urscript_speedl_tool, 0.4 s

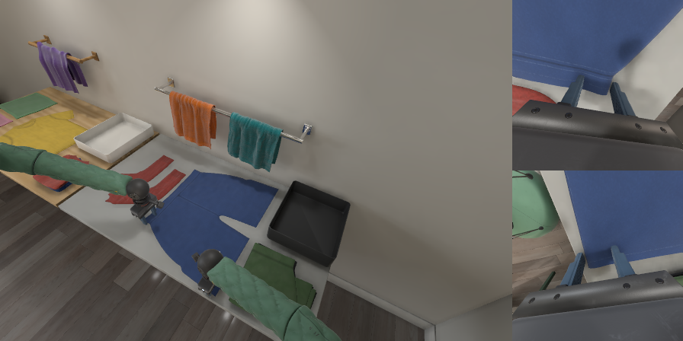R -82 997 346, 0 100 -1, 45 1 89, 49. L -417 996 645, 1 100 0, -45 1 -89, 49. Base. Camera 1011, 6 70 71, 100 -9 0

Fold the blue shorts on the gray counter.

speedl(in_tool([0.000, 0.000, 0.004, -0.01, 0.00, 0.00]), a=5) # right
rq_move(153) # right
speedl(in_tool([0.000, 0.000, 0.000, 0.01, 0.00, 0.00]), a=5) # left
rq_move(151) # left
set_base([0.000, 0.000, 0.000])
